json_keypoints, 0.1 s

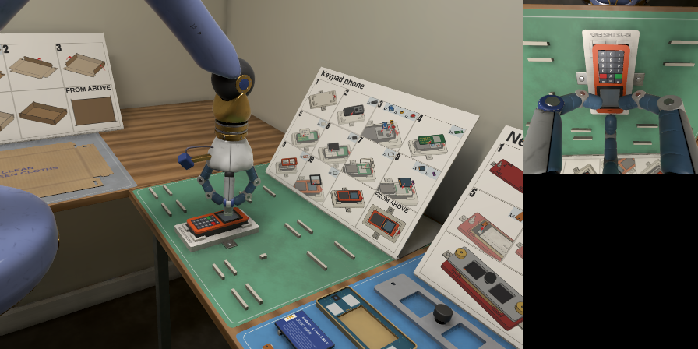R 533 5 871, 0 0 -100, 45 89 0, 25, tips 0 -21 133, 17 10 133, -18 10 133. Camera 205 -632 1293, 48 76 -44, 86 -50 7
{"arm": {"points": [532.5, 5.3, 991.2, 522.6, -14.9, 871.2, 542.9, 25.4, 871.2], "thumb": [0.0, -21.4, 132.6], "index": [17.3, 10.2, 132.7], "middle": [-17.6, 10.0, 132.8]}}

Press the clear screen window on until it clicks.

{"arm": {"points": [533.2, 4.8, 992.4, 524.8, -12.3, 872.4, 542.0, 21.7, 872.4], "thumb": [0.0, -16.4, 132.6], "index": [15.4, 9.2, 132.9], "middle": [-14.5, 8.8, 132.7]}}
